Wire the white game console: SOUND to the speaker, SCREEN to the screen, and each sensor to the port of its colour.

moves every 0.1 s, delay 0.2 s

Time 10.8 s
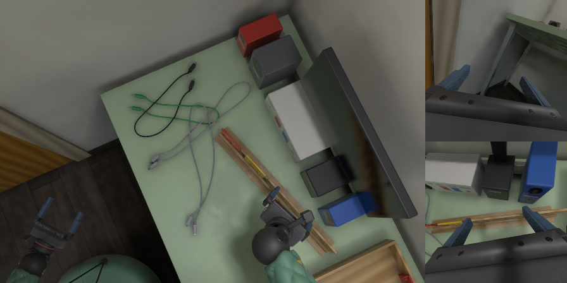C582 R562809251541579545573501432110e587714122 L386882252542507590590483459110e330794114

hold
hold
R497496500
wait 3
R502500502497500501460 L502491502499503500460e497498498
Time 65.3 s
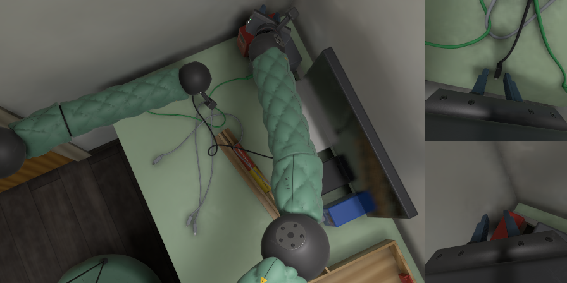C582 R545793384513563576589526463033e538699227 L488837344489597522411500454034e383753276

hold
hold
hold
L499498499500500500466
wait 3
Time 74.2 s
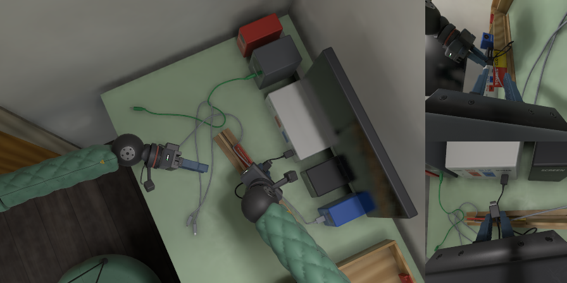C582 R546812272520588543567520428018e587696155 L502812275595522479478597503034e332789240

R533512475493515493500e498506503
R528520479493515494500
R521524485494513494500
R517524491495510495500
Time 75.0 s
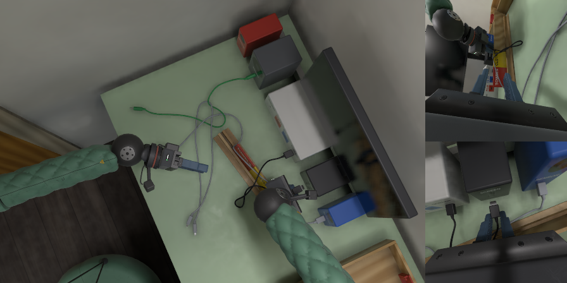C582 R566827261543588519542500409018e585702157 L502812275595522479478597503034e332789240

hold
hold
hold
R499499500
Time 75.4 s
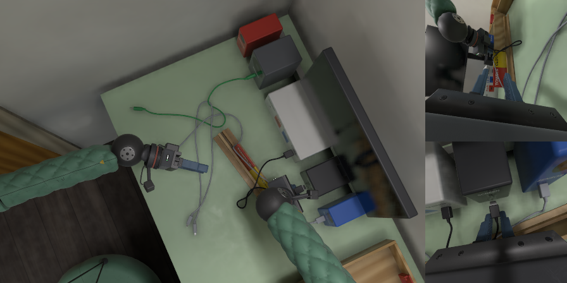C582 R567829261543588519541500409018e585703158 L502812275595522479478597503034e332789240

hold
R499499500
hold
R499498500
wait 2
R500498500
hold
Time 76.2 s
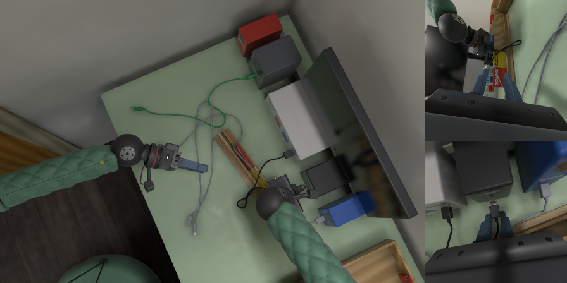C582 R567829261543588519542500409018e585703158 L502812275595522479478597503034e332789240

R501498501
R502498501
R503498501
R503498501
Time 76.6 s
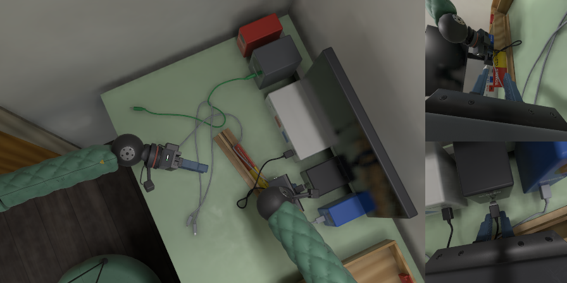C582 R568829262543588519542500409018e585703158 L502812275595522479478597503034e332789240

R504498502
R504498502
R504498502
R505498502
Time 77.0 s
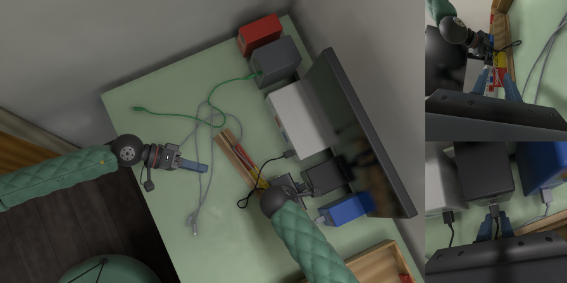C582 R570829263543588519542500409018e585703159 L502812275595522479478597503034e332789240

R505498502
R506498502
R506499501
R507498502
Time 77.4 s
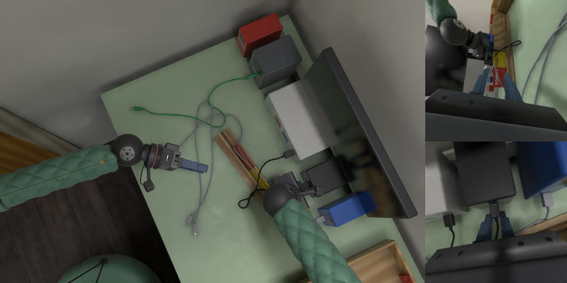C582 R571829263542589519542500409018e585703159 L502812275595522479478597503034e332789240

R509499502
R510499503
R511499503
R512499503
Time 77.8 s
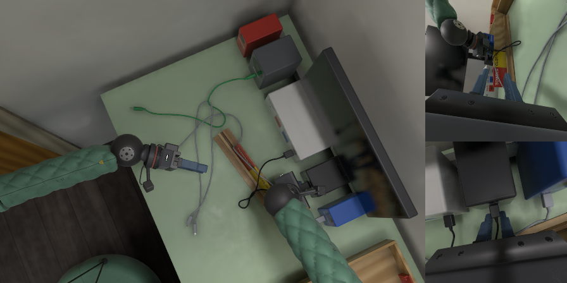C582 R571829263541589519542500409018e585703159 L502812275595522479478597503034e332789240

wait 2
R508499502
R504499501
R501499500
R499499499e497502509
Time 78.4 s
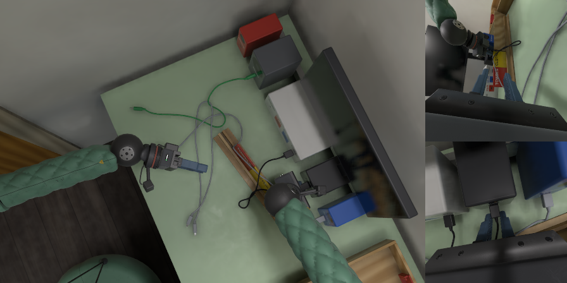C582 R571829263541589519542500409018e585703159 L502812275595522479478597503034e333789240

R498499499
hold
hold
R498499499500500500511 L497497496497499498484
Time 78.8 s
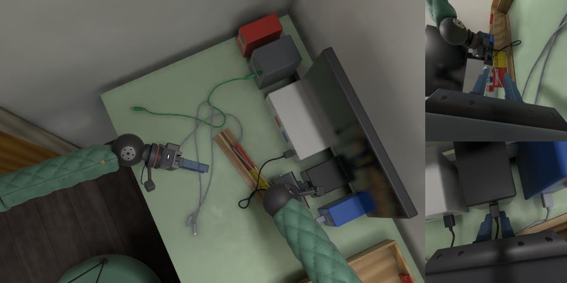C582 R571829263543588519542500409018e585702159 L502812275595523479478597503034e333789240

L497497493494497497500
L497497490491494496500
R497497499 L497496490489492495500
R494490497 L495497489486492495500
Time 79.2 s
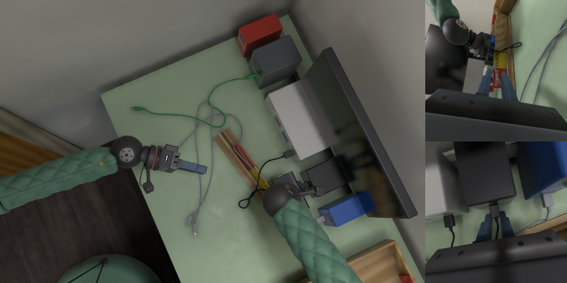C582 R571829263543588519542500409018e585702159 L502811273596519480480598497018e331792235

R490480496501498500500 L495495489484491494500
R486468496503495500500 L495495488484491494500
R485461496506491501500 L496496487484491494500
R484454498508487502500e510479474 L496496488483491495500
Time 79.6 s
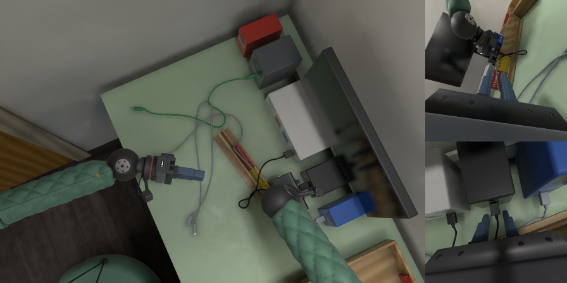C582 R569824263542588521543501410029e586699155 L500810269599508490490596475018e329797223

R484450499509485502500e510476471 L496497488482491496500
R484448501510484502500 L495497489483491496500
R481449501510483502500 L495498489483491496500
R473454500510483503500 L495498488483492497500
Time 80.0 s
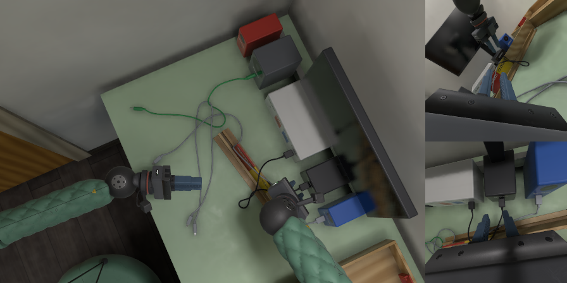C582 R563807262536586536557511419029e590692145 L499809264600501500499589454018e328800214

R464459499510484503500 L495498489482492498500
R455472497510484503500 L494498489482492498500
R451484497510484502500 L494499489482491498500
R454496496509486502500 L495498488483491499500
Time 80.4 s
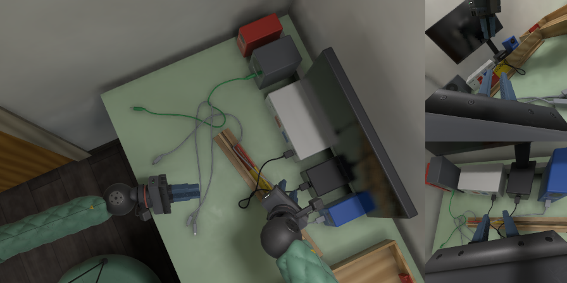C582 R550786261519580557576525440029e593686130 L497809259599498514511572431018e324801206

R462503496507488502500e499509501 L495498489483491499500
R471505497505491501500e499507504 L495498489483491500500
R480503498504494501500 L495500487483492500500
R488501498 L494500488482491501500
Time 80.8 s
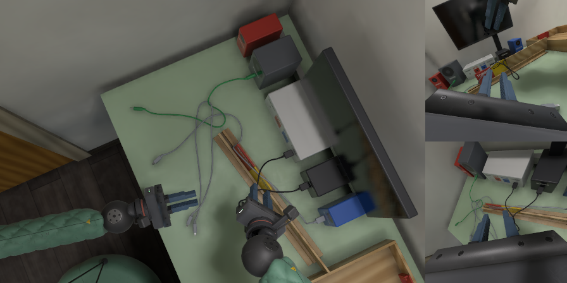C582 R534785260506573568584533457029e592689128 L496809255597501526521554419018e320799213

L494501487483491501500
L494500487484491502500
L494501487483490503500
L494500489484489503500
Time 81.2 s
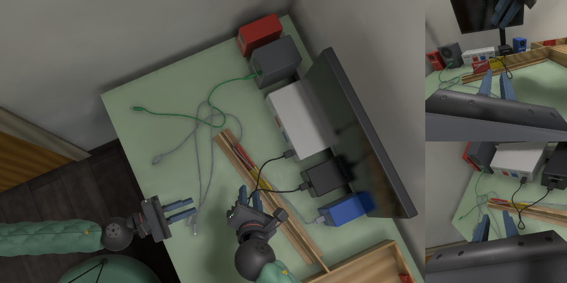C582 R529786259502571571586535463029e592690128 L494810250592511538533530411018e317795220

L494500488484489504500
L494501488485489504500
L494501487485488505500
L493502486486487506500
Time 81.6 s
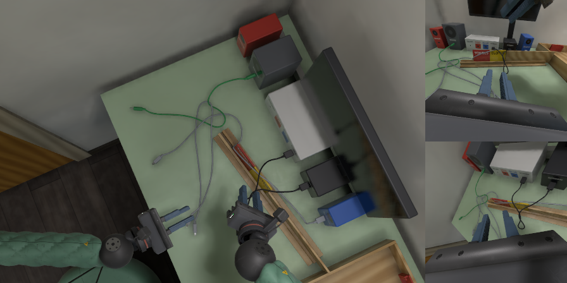C582 R529786259502571571586535463029e592690128 L492810245584526547546511412018e319797218

L492502487486487506500
L493503488487487507500
R498498500 L492504488488486508500
L493504488490486508500
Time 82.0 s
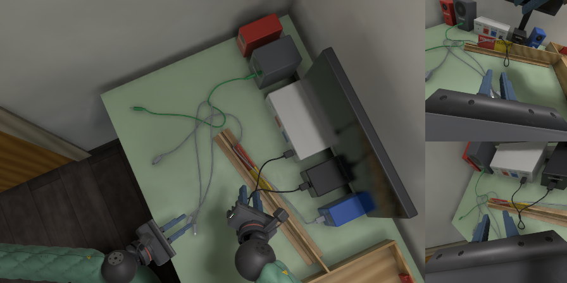C582 R529786259502571571586535463029e592690128 L489812239572543554561498421018e325801209

L493505487490485508500e527512467
L493507488492485509500e529511467
L493510488493485510500e530509469
L495515492496488509500e525506478
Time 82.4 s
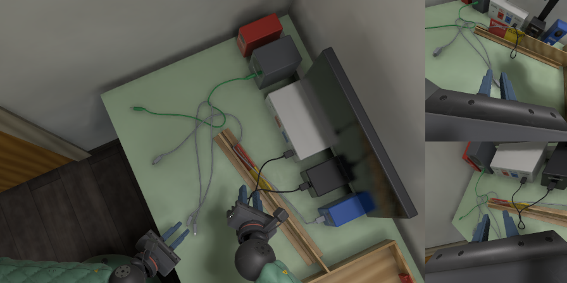C582 R529786260502571571586535463029e592691128 L487814234554559560577494436018e334805196

L497520496497492506500e519504485
L500520501498496503500
L501516504
L501508503
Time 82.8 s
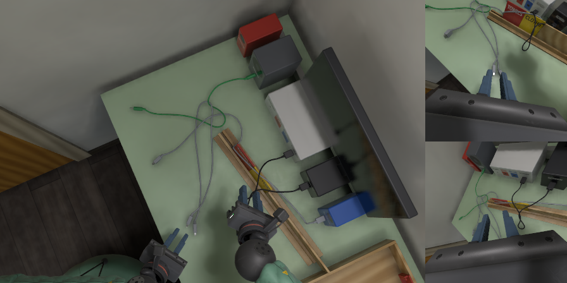C582 R529786259502571571586535463029e592691129 L486822231538568562585500448018e340807189

hold
hold
L499498499
hold
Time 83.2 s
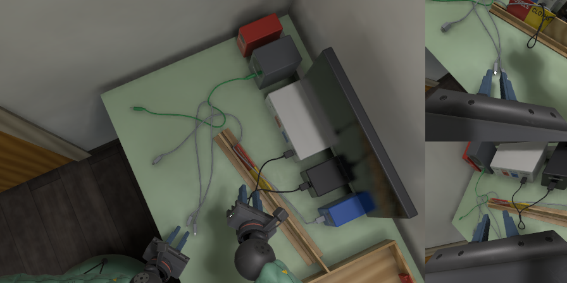C582 R529786260502571571586535463029e592691128 L486825233538568562586500449018e341807189

hold
L501506504501499500500
L504513508501497500500
L505517511500497500500
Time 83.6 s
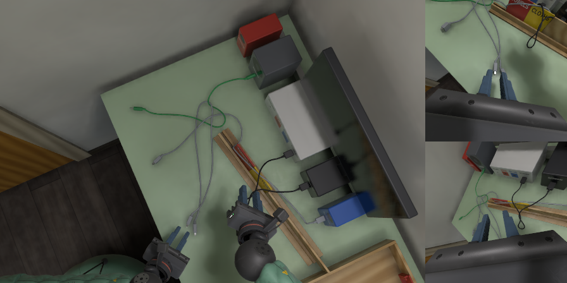C582 R529786259502571571586535463029e592691128 L486825233538568563586500449018e341807189

L505517510500497500500
L503515508
L502510505
L500504503
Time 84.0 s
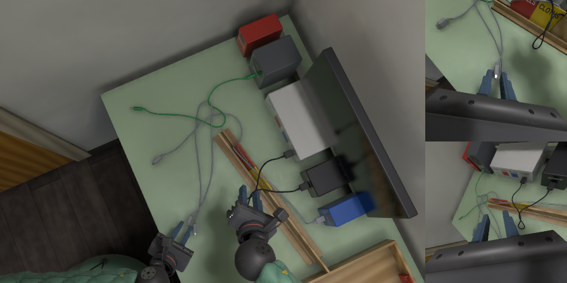C582 R529786260502571571586535463029e592691128 L489833237535568565588501452018e344807190

L499501501
hold
hold
L499499499500500500482
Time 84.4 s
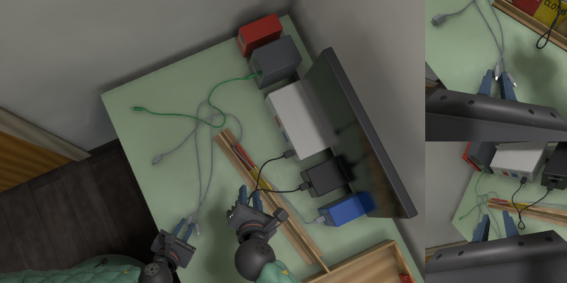C582 R529786259502571571586535463029e592691128 L489835238535568565588501452018e345807190

hold
hold
L499498500
hold
hold
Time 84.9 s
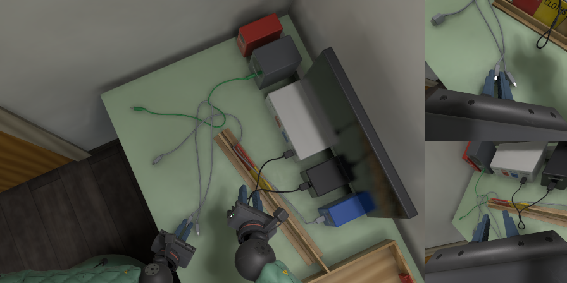C582 R529786259502571571586535463029e592691128 L489835238535568565588501452009e345807190

hold
hold
L499490500500501499500
L500481501501502499500
L502479503504506499500
